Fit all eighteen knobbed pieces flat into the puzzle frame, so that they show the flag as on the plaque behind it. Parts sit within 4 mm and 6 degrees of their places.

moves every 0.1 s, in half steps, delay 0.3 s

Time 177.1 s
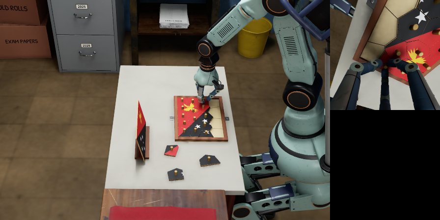C541 R545787598500600500400500497016t500484646i513508646m486508646e593659567

R489466461
R483476442500498500500
R474490422
R470498408499498498500
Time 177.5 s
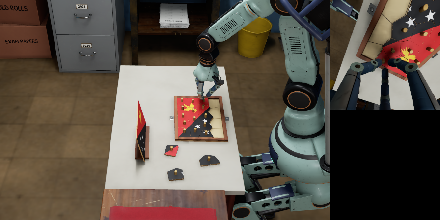C541 R544780595500600500400500497017t500483647i514508647m486508647e598657565

R470500404499496498500
R469500402
R469500402498498501500
R467502403498498501500
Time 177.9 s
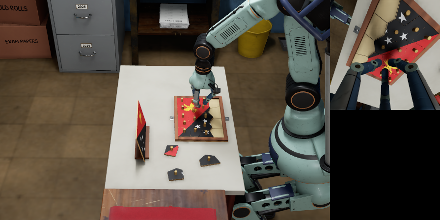C541 R538778577501600501400501495017t500483647i514508647m486508647e601656563

R469502402498496501500
R468502400
R469502402498498501500
R469502402498498501500
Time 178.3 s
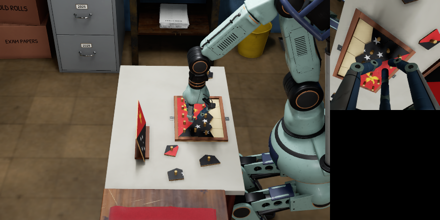C541 R532778556501600501400501493017t500483647i514508647m486508647e597657562

R469500402
R467500403498496501500
R469502402
R470502404
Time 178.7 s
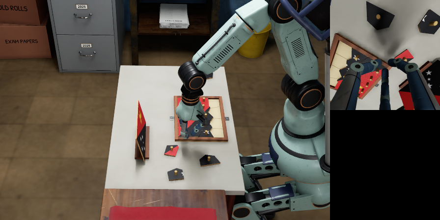C541 R525778535500600501400501492017t500483647i514508647m486508647e590660558

R472504414497498499500
R476508427
R482514445498498501500
R488518459
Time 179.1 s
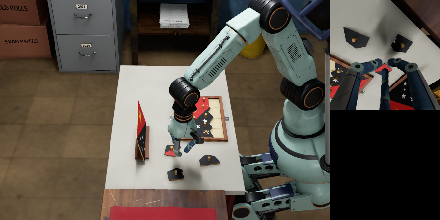C541 R518778514500600501401500490017t500483647i514508647m486508647e581665550

R494514476
R495508489
R498504495
R499502498
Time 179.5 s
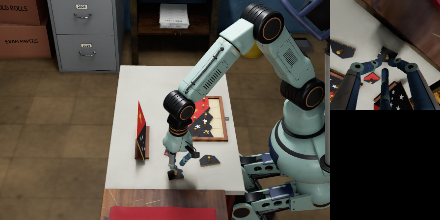C541 R515781503501600501401501489017t500483647i514508647m486508647e575670544

hold
hold
hold
hold
hold
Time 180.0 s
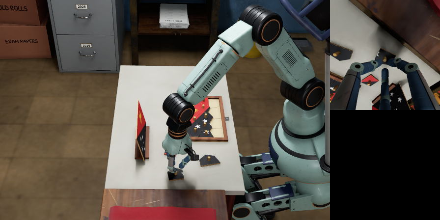C541 R514782502500600500401500489017t500483647i514508647m486508647e574671543

R500510500
R501520502
R501526502
R500528500
R500526500
R500516500
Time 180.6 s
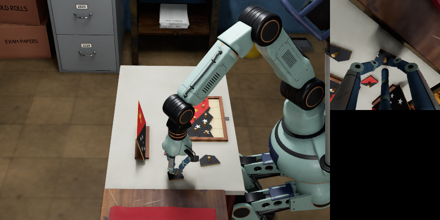C541 R514784502500600500401500489017t500483647i514508647m486508647e573672542

R500508500
hold
hold
hold
